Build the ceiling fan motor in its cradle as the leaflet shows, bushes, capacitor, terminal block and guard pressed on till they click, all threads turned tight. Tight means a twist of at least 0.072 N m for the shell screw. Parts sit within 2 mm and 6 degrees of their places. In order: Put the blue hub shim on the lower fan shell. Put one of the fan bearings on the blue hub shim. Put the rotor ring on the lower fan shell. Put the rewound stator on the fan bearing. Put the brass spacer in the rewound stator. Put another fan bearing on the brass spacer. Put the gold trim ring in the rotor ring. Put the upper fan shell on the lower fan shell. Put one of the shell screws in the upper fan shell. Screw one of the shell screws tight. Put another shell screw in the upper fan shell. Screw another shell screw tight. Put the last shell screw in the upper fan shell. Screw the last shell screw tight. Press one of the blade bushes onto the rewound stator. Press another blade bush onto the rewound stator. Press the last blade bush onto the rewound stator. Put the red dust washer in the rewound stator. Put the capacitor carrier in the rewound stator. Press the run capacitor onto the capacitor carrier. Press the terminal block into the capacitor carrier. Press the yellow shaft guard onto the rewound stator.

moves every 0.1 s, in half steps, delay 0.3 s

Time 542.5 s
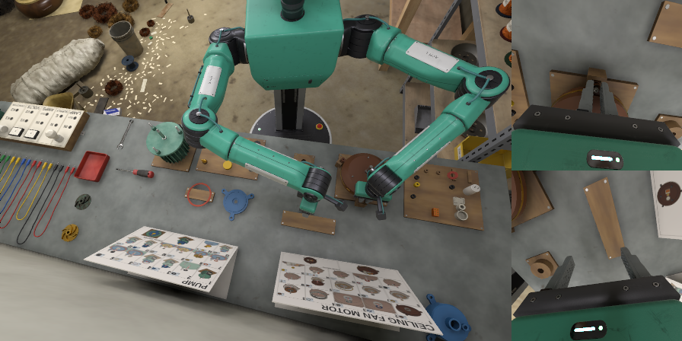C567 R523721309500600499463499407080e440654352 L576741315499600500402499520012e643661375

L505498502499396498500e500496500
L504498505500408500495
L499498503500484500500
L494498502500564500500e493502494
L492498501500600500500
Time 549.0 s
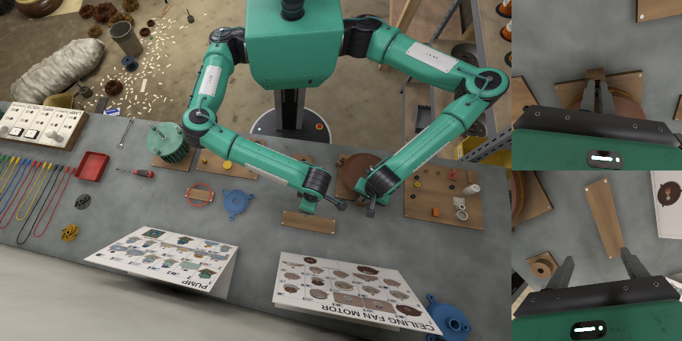C567 R523721309500600499463499407080e440654352 L576741316500600500427500568008e643662375

L504498498500398500500
L504498498500392500500e497496497
L504498500500392500500
L505498502500392500500
L506498504500390500500e497494499
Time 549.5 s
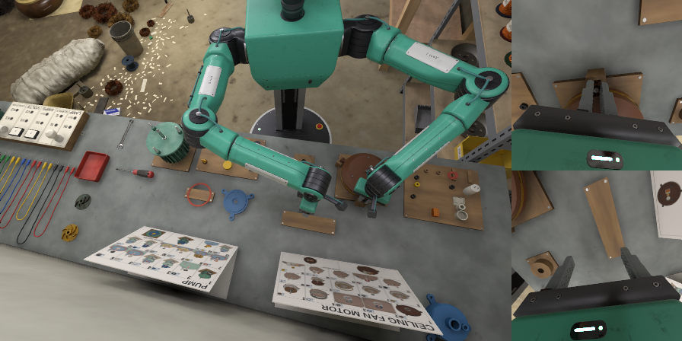C567 R523721309500600499463499407080e440654352 L576741315499600500404499528012e643662375

L504498505500408500495
L497496503500484500500
L496496502499564498500
L492498501499602498500
L492498501500608500497
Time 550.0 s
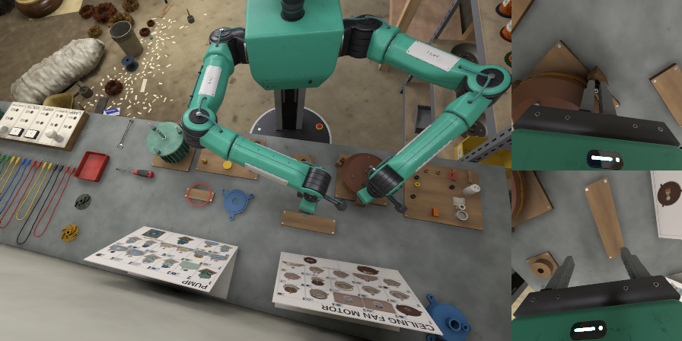C567 R523721309500600499463499407080e440654352 L577741315499600500410499456008e644661376

L493498503502608499500e492504492
L493498505500608500500e493498494
L494496507500608500500
L494496507500594500504
L497496503500518500500
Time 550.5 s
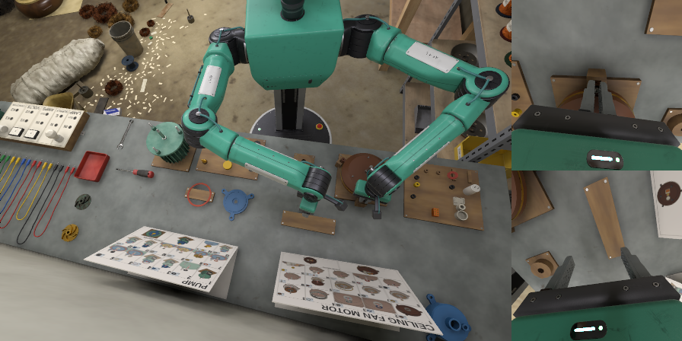C567 R523721309500600499463499407080e440654352 L576741316500600500414500552008e643662375

L502498499500436500500
L504498498500398500500e497496497
L504498498500392500500
L504496498500392500500
L505498502500392500500
